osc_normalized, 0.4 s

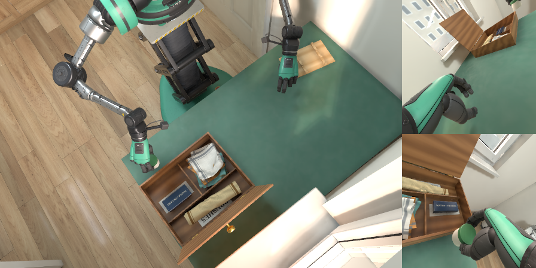R 472 -431 949, 1 0 -100, 77 -63 1, 39, tips 15 18 124, 24 73 125, 6 71 125, -10 43 56, -22 41 51. L 526 196 904, 19 -17 -97, -69 68 -25, 30, tips 15 -24 125, 24 -69 125, 6 -69 125, -10 -40 66, -21 -39 60. Base. Camera 960 -348 2203, -34 11 -93, 58 81 -12

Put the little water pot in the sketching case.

[0.254, -0.026, -0.033, 0.000, 0.000, 0.000, 0.50, 0.000, 0.000, 0.000, 0.000, 0.000, 0.000, 0.000, 0.000, 0.000, 0.000, 0.000, 0.000, 0.000, 0.000, 0.000, 0.000, 0.000, 0.000, 0.000, 0.000, 0.000, 0.37, 0.000, 0.000, 0.000, 0.000, 0.000, 0.000, 0.000, 0.000, 0.000, 0.000, 0.000, 0.000, 0.000, 0.000, 0.000, 0.000, 0.000, 0.000]
